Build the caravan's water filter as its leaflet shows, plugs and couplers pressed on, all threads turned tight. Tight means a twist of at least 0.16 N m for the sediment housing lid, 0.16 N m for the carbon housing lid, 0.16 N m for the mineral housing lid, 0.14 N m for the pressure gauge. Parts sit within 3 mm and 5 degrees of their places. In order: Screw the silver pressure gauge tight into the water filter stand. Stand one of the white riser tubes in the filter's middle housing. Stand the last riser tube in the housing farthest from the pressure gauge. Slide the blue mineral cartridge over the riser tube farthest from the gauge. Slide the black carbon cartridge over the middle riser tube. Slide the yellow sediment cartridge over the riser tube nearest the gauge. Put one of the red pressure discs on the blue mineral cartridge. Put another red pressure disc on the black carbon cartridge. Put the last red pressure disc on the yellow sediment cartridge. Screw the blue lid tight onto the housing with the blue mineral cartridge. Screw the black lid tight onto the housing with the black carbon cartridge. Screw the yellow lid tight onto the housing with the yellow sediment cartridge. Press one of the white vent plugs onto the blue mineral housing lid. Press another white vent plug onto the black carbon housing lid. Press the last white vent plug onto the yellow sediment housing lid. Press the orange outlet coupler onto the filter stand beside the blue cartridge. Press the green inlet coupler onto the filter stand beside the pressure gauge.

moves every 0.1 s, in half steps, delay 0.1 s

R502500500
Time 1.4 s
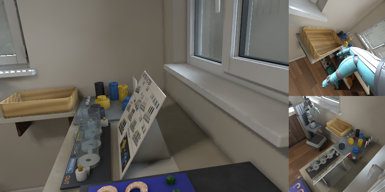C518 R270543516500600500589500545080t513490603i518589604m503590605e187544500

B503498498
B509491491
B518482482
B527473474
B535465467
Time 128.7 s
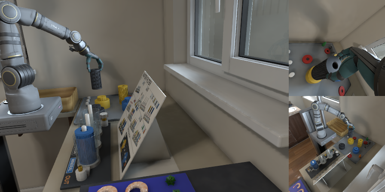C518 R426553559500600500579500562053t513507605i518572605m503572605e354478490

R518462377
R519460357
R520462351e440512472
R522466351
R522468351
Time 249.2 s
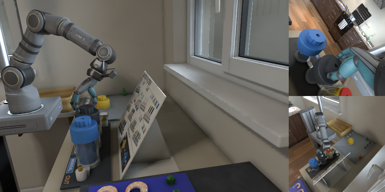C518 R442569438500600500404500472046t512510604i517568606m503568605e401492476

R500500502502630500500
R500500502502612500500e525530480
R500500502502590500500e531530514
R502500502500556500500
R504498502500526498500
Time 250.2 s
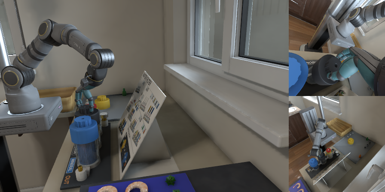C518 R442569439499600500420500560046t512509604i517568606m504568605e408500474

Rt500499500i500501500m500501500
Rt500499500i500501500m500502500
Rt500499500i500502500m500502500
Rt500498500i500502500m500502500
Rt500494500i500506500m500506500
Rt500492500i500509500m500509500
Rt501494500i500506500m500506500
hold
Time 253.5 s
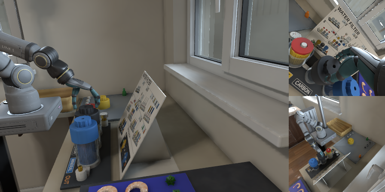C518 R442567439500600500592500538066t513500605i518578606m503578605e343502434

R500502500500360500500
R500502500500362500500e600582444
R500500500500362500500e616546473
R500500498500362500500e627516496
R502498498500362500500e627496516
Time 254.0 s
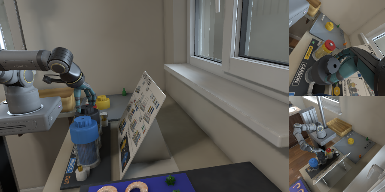C518 R442568439500600500512500599066t513500605i518578606m503578605e364519421

R502496498500362500500e624478534
R502496500498362500500e611468547
R502498500498368500500e591472548
R502504500498382500500
R502508498498410500500e544488529
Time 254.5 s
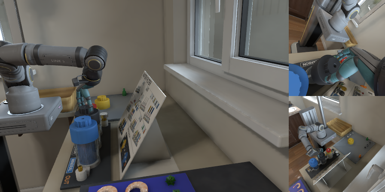C518 R442568439500600501422499563066t513500605i518578606m503578605e387516429

R502506498498448500500
hold
hold
hold
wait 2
R500498502
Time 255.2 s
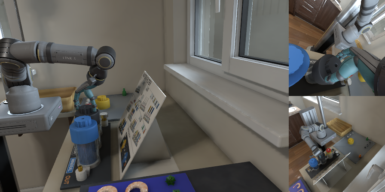C518 R442569439500600500410500544066t513500605i518578606m503578605e390515431

R500498504
hold
R500500502
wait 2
Rt500505500i500497500m500495500
Rt500511500i500491500m500490500
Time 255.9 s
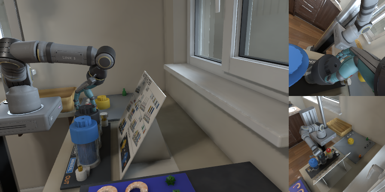C518 R442569439500600500410500544064t513501605i518578606m503577605e389514431

Rt500512500i500490500m500488500
Rt500511500i500490500m500493500
Rt500498500i500501500m500498500
Rt500508499i500496499m500497499
Rt501519497i500489498m500494498
Rt502529495i499483498m500491498
R500498500500514500500
R500498502500544500500t502529494i499482497m501488498
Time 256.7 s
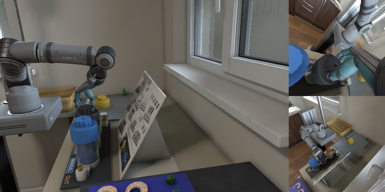C518 R442569439500600500410500544046t513509605i518569605m503568605e389514431

R500500502500580500500
R498500502500610500500
R498500502500628500500e421474481
R498500502502636500500
R500500502502638500500
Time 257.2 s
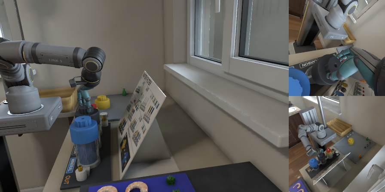C518 R442569439500600499459501591046t513509605i518568605m503567605e376511427

R500498502502638500500e393442517
R500498504500638500500
R500498504500638500500
R500498504500638500500
R502498504502638500500
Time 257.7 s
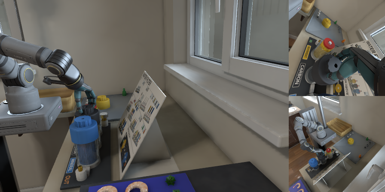C518 R442569439500600500559500581046t512509605i518568605m503568606e355496436

R502498504500638500500e477406635
R502496504500638498500
R502498504498626500500
R500500502500600500500
R500502502500576500500t506529493e536474597
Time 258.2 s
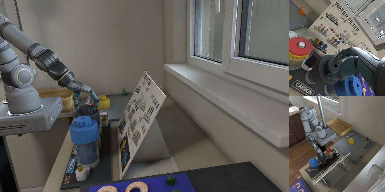C518 R442569439500600500600500492046t511509605i518568605m503568606e356479467

R500500502500560500500
R500500504500556502500
R502502504500556502500
R502502504500558502500
R502500504500558500500
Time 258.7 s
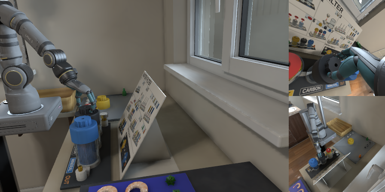C518 R442569439500600501585500447046t513510605i518569605m503569606e361477479

R502500504498558500500
R502500502498562500500
R502500502498584502500
R504500502500610502500
R504500502500628502500
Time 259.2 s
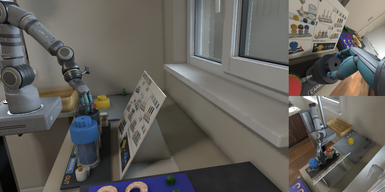C518 R442569439500600501546500411046t514511605i518570605m503569606e368478480

R504500502500636502500
R502500502500638502500
R502500502500638502500
R502500500500638502500e600548496
R502500500500638502500
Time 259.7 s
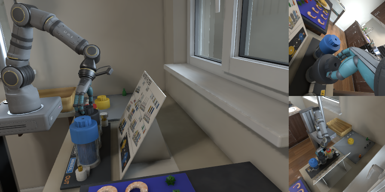C518 R442570439501600500448501415046t514511605i518569605m503569606e390484479

R500500500500638502500
R500500502500638502500
R500500502502638502500
R500500502502636500500t501528494i499481497m500487497
R500500502502620500500
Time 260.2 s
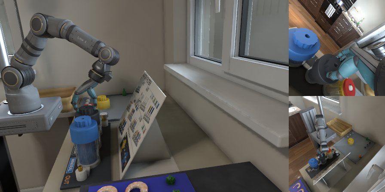C518 R442570439500600500400500503046t513510604i519569605m504569606e404495473

R498502502502602502500e530530504
R498500500500572500500t510528494e532528526
R502498502500540500500t516529494i497484497m500489497
Rt520528494i496485497
Rt522527495i496486498
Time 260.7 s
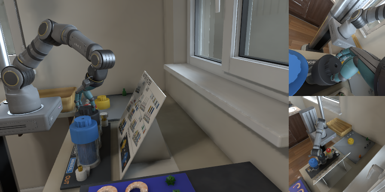C518 R442570439500600500419500558043t501511603i521566605m504567605e409500475

Rt523526495m499490497
Rt520524496i496487498m499491498
Rt511511500i498494499m500495499
Rt499500500i500499500m501500500
Rt499499500i500501500m500501500
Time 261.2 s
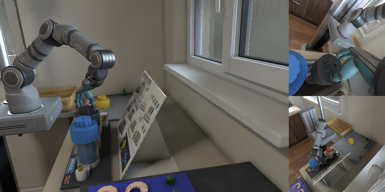C518 R442570439500600500419499558045t501510603i521568605m504568605e409500475

Rt500498500i500501500m500501500
Rt501498500i500502500m500502500
Rt501497500i500503500m500503500
Rt505492501i498509500m500509500
Rt508489501i497512500m499512500
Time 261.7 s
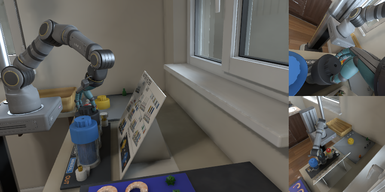C518 R442570439500600500420500559051t501507603i521571606m504571605e409500475

Rt509492501i497508500m499508500
hold
Rt504499501
Rt503500500
hold
hold
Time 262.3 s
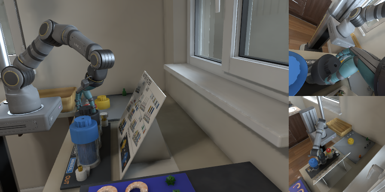C518 R442570439500600500420500560070t513498604i518581606m503581606e409500475

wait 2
R500484500500498500500
R500458500500492500500
R499432516500470500500
R495414540500442500500
R493422574500414500500
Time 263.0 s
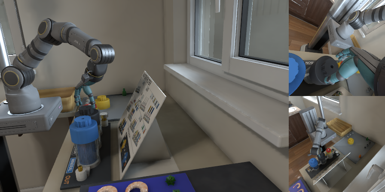C518 R442562440500600500414500551070t513498604i518581606m503581606e405496478

R491440602500398500500
R490468618500390500500
R488488623500388500500
R488502621500388500500
R488508617500386500500
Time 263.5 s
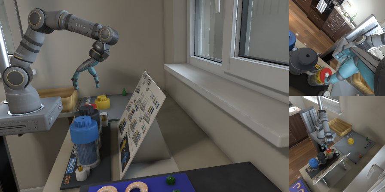C518 R440553463500600500403500475070t513498604i518581606m503581606e389485490

R491514614500386500500
R491516612500386500500
R491520610500388500500
R491520610500388500500
R491524608500388500500
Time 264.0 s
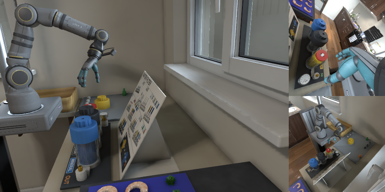C518 R437556489500600500457500410070t513498604i518581606m503581606e376480492

R491524608500388500500
R491524606500388500500
R491524608502388500500
R491526608502388500500
R491526610502388500500
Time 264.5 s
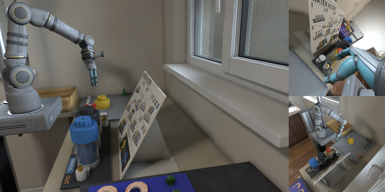C518 R435561513500600500541500409070t513498604i518581606m503581606e368478491

R491526612502386500500
R491528614500386500500
R488528617502386500500
R490526622502388500500
R490522622502394500500
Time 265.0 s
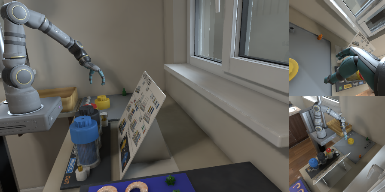C518 R433568538500600499596500473070t513498604i518581606m503581606e366478491

R493520616502402500500
R494514598502420500500
R497508574502442500500
R501502546502466500500
R503500522502484500500
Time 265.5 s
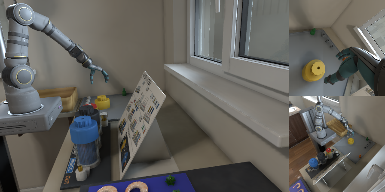C518 R430571561500600499593500536070t513498604i518581606m503581606e370479496

hold
hold
hold
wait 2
R502500496
hold
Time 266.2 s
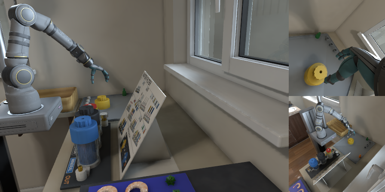C518 R430571562500600500592500540070t513498604i518581606m503581606e370480497

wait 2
R502500498
R502510498e498510502
R502528498e498528502
R500546498e500544502
R502558498e502552502
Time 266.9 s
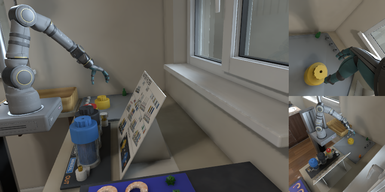C518 R431574562500600500592500539070t513498604i518581606m503581606e370483497

R502560498e502554504
R502554498e500552502
R500540498e496548494
Re497530492
hold
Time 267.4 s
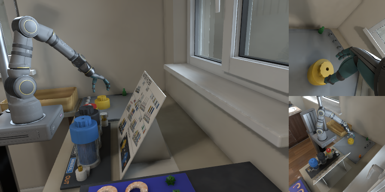C518 R431586562500600500592500539070t513498604i518581606m503581606e370494497

hold
hold
hold
R502502498
R502514498
R502528498
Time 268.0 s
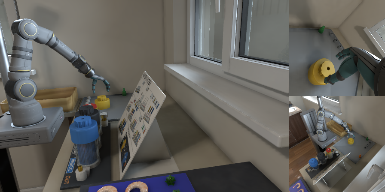C518 R431586562500600500592500539070t513498604i518581606m503581606e370494497

R502540498
R502542498
R500540498
R500534498
R500522498
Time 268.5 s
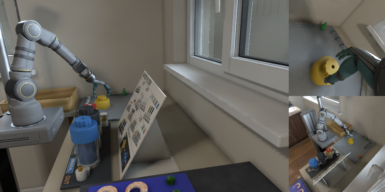C518 R431595562500600500592500539070t513498604i518581606m503581606e373496502

hold
hold
hold
Rt500504500i500499500m500498500
Rt500509500i500493500m500492500
Rt500513500i500489500m500488500
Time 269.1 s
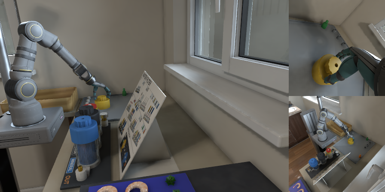C518 R431597562500600500592500539067t513500604i518580606m503580606e373497503

Rt500512500i500490500m500488500
Rt500505500i500490500m500493500
Rt500503500i500499500m500499500
Rt501514499i499494500m500496499
Rt501526495i499488498m500493498
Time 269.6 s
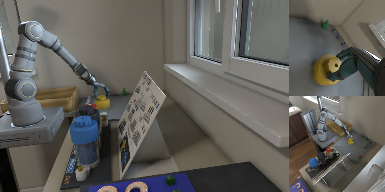C518 R431597562500600500592500539049t513508605i518570606m503570606e373497503

R502496496t502528494i499484498m500491498
R503478480t502528494i500482497m501488498
R505456456i500481497
R507436420
R509426390t502528493i499482497
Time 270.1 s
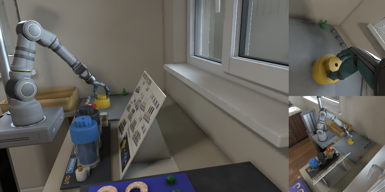C518 R431592558500600500592500539046t513511605i519569606m504569606e370494496

R510422372
R513422367
R512426369500496500500
R510432374500488502500e443516388
R510438382498462502500e468530370
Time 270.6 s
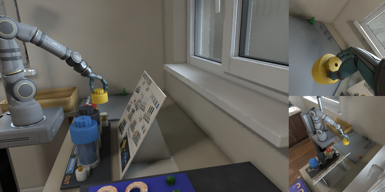C518 R434576530501600501591499540046t513511605i518569606m504569606e354493472

R507444390498434502500e498548350
R509448396498410500500e525570337
R509452396500396502500
R511456398500390502500
R511460398500388502500
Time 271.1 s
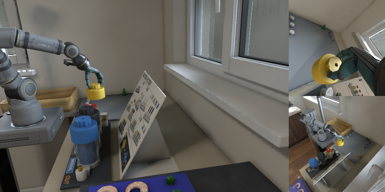C518 R435563507501600500556499583046t513511605i518569606m504569606e359508439

R511462398498388500500
R511464398498390500500
R511466396498390500500
R511468394498390502500e595550494
R511478390498392502500
